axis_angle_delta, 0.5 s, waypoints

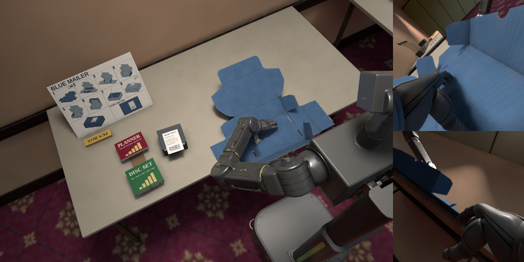R 275 -272 717, 78 34 -52, 48 20 85, 62, tips 13 2 104, 18 77 105, 3 77 105, -11 77 103, -23 78 91. L 430 32 757, 1 -2 -100, -5 100 -2, 81, tips 13 32 88, 18 -110 89, 3 -111 90, -11 -111 87, -26 -105 71. Base. Camera -138 546 2112, 48 -15 -87, -43 -90 -9

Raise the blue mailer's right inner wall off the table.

right position: 3.8 0.1 4.1; rotation: -0.10 0.18 0.98 8.6; gripper: 6.3; thumb: 0.0 -0.1 0.0; index: 0.0 0.0 0.0; middle: 0.0 0.0 0.0; ring: 0.0 0.0 -0.1; little: 0.1 0.0 0.0
left position: -0.1 0.3 -0.7; rotation: 0.82 0.52 0.24 1.3; thumb: 0.2 -0.5 0.4; middle: 0.1 1.7 0.7; ring: 0.0 0.1 0.1; little: 0.0 0.0 -0.1
base: 0.0 0.0 0.0
